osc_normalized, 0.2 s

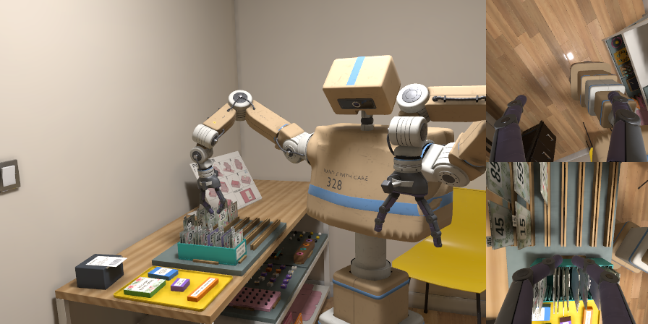R 219 -552 171, -19 -1 -98, -46 89 8, 14, tips 0 -15 146, 0 15 146. L 287 290 295, 0 0 -100, 0 -100 0, 126, tips 0 75 146, 0 -74 147. Base. Camera 1202 824 659, -63 -76 -18, -77 64 -5

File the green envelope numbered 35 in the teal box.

[-0.208, -0.198, -0.002, 0.001, -0.005, -0.001, 0.78, 0.000, 0.000, 0.000, 0.000, 0.000, 0.000, 0.000, -0.002, 0.000, 0.000, 0.000, 0.000, -1.00, 0.000, 0.000, 0.000, 0.000, 0.000, 0.000, 0.000, 0.000, 0.000]
